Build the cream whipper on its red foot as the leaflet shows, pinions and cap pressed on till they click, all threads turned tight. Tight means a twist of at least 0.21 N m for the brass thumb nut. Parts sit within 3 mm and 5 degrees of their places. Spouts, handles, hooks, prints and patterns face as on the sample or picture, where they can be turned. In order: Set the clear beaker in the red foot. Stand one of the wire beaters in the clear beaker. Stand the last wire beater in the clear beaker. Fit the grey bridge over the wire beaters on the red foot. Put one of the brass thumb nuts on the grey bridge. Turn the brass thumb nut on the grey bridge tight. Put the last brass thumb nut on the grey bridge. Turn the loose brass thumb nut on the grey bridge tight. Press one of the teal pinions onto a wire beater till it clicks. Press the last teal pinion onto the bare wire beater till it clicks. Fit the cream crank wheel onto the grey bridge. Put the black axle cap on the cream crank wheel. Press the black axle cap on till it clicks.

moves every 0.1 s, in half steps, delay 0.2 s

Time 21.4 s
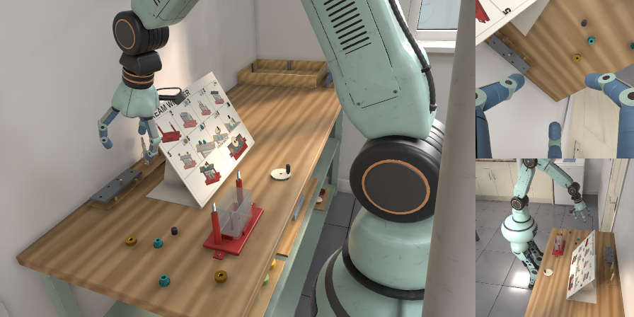C529 R432582426474596513484509402086t500450646i544525647m455526647e513484379

R424470496488494479500
R448478497492496485500
R468486498495496491500
R485490499497498496500
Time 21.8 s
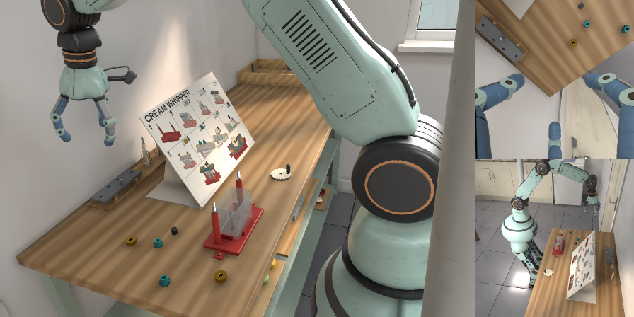C529 R415575424490599503490502400086t500450646i544525647m455526647e496497384

hold
hold
hold
B500499500
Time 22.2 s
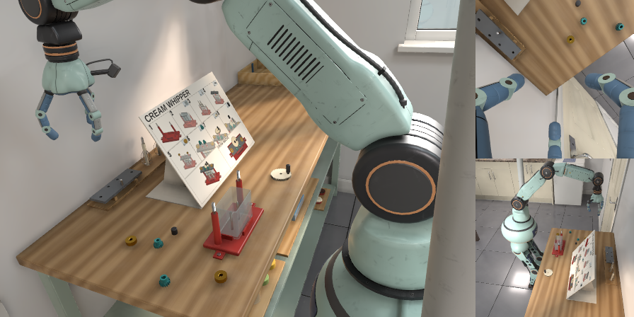C529 R412573424493600501491501400086t500450646i544525647m455526647e494500385

B500497500
B500494500
B500490500
B500486500
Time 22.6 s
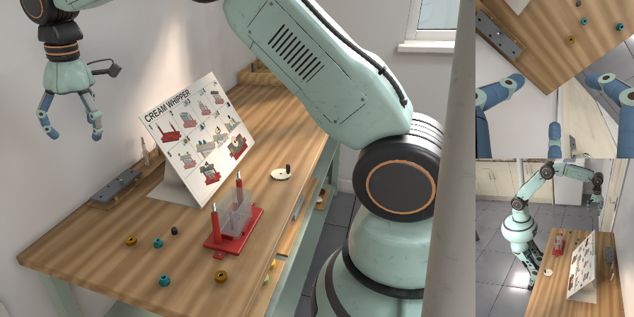C529 R412573425493600502491501400086t500450646i544525647m455526647e494500386

B500483500
B499480500
B499477500
B500474500
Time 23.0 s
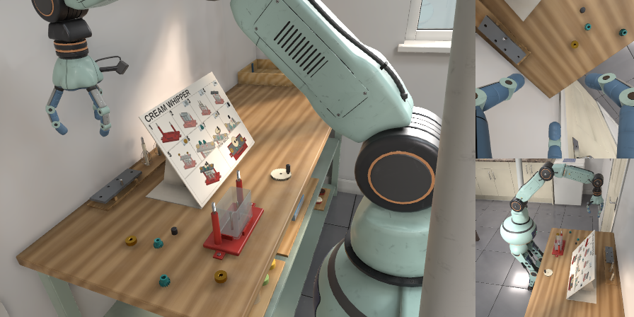C529 R415573432493600502491501400086t500450646i544525647m455526647e497500393

B500472500
B500470500
B499468500
B499466500
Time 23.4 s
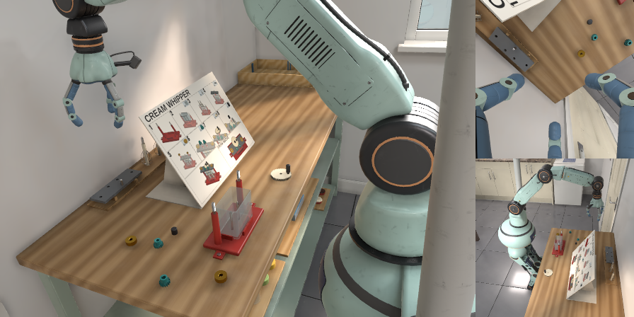C529 R420573443493600502491501400086t500450646i544525647m455526647e502500404

B499465500
B500463500
B500463500
B500461500
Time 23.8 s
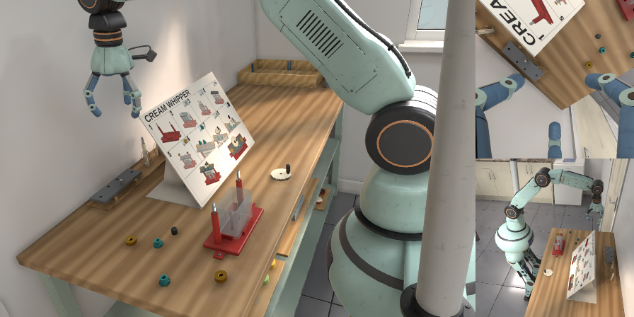C529 R427573457493600502491501400086t500450646i544525647m455526647e509500418

B499461499
B499462499
B499462500
B500462500
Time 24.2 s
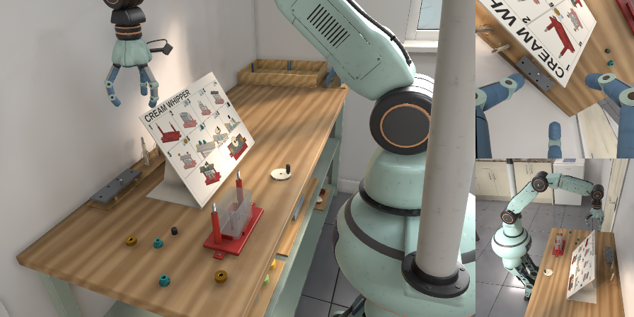C529 R434573473493600501491501400086t500450646i544525647m455526647e516500433

B500463500
B499464500
B499464500
B500466500
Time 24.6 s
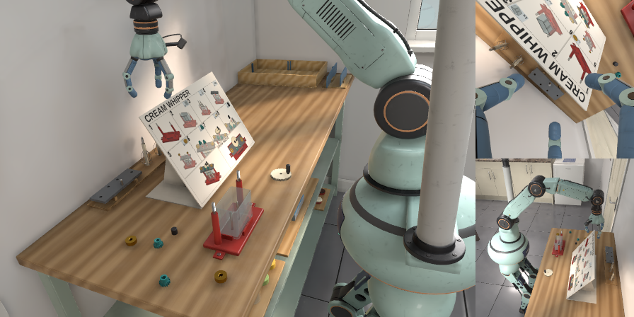C529 R441573487493600501491501400086t500450646i544525647m455526647e522500448

B500468500
B499471500
B499473500
B500477500
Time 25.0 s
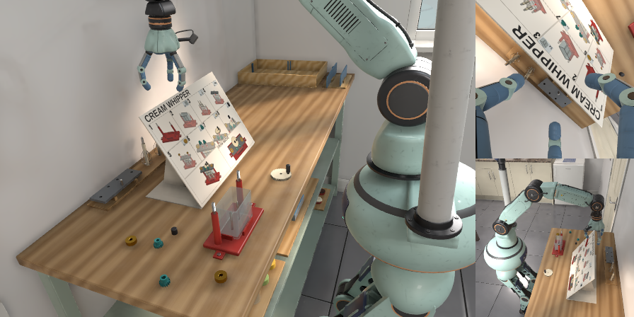C529 R446573500493600501491501400086t500450646i544525647m455526647e528500461

B500480500
B500482500
B500485500
B500488500
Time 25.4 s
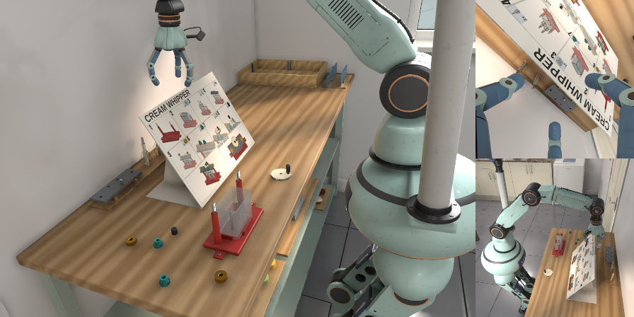C529 R450573508493600501491501400086t500450646i544525647m455526647e532500469

B500491500
B500495500
hold
B502500500
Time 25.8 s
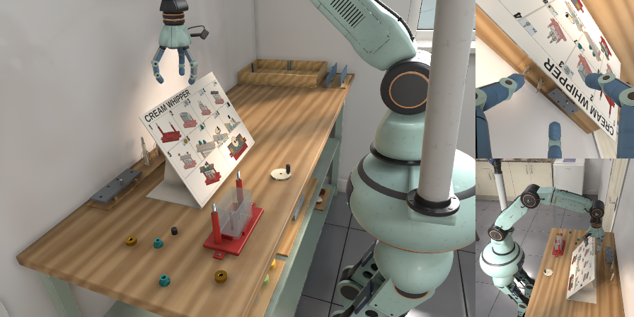C529 R452573512493600501491501400086t500450646i544525647m455526647e534500473

B505500500
B507500500
B507500500
B505500500
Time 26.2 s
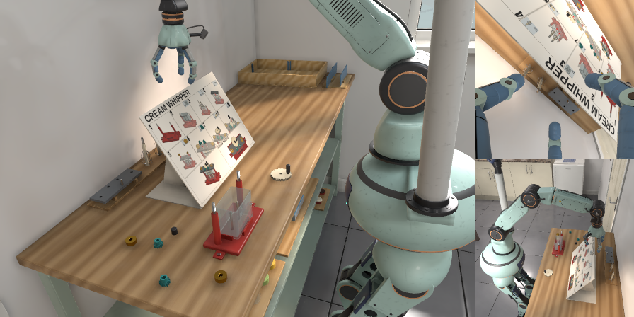C529 R451573512493600502491501400086t500450646i544525647m455526647e532500473

hold
hold
hold
hold
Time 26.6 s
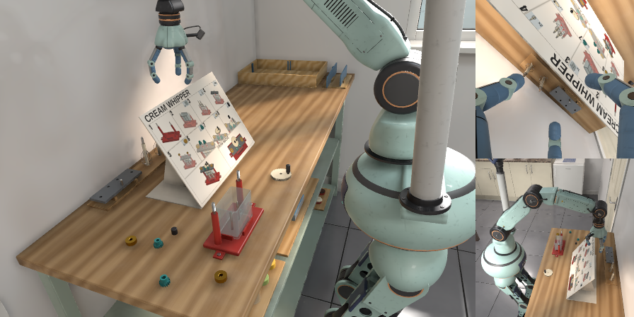C529 R449573513493600502491501400086t500450646i544525647m455526647e531500474

hold
hold
hold
hold
hold
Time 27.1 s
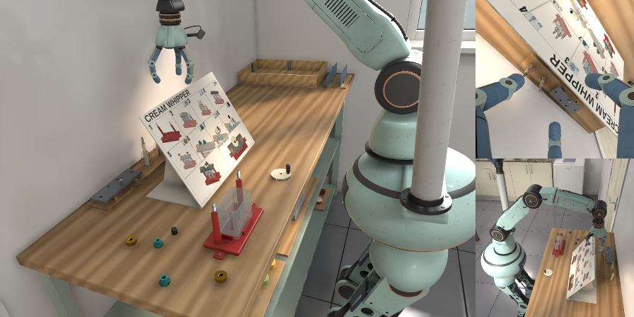C529 R449573513493600502491501400086t500450646i544525647m455526647e531500474

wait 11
R484494501t500506501i495497500m505497500
R464488500t500512501i490494500m510494500
R442496501501496503500t500512500i490494500m510494500
R428512501503494504500t500512500i489494500m510494500
R426540502505492504500t500506500i494497500m510494500
